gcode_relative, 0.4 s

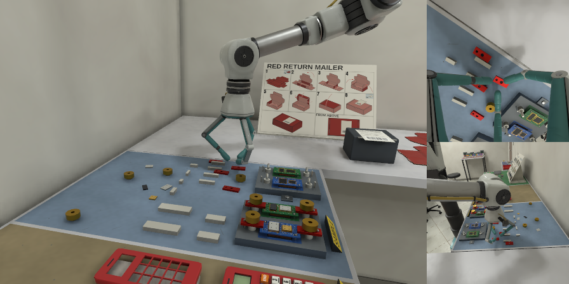R 406 -393 2, 0 0 -100, -100 -5 0, 27, tips 0 -20 168, 17 10 168, -17 10 168. Base. Camera 308 315 298, 21 -93 -30, -97 -22 2

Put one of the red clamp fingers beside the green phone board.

G91 G1 X-0.1 Y0.7 Z-7.6 A0.0 B0.0 C0.0 S26.6
